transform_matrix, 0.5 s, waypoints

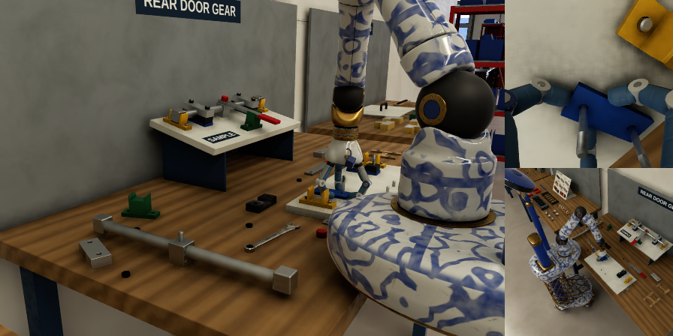R 322 -252 20, 2 -1 -100, 100 -1 2, 43, tips 0 -28 132, 26 14 132, -26 15 132. Base. Camera -27 742 376, 50 -82 -26, -85 -52 0
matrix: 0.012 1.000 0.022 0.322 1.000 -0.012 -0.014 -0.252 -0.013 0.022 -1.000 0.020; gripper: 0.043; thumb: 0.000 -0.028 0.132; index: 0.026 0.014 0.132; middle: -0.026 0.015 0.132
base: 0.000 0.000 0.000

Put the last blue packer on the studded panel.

matrix: 0.012 1.000 0.022 0.322 1.000 -0.012 -0.014 -0.252 -0.014 0.022 -1.000 0.021; gripper: 0.049; thumb: 0.000 -0.032 0.132; index: 0.029 0.016 0.134; middle: -0.030 0.016 0.135
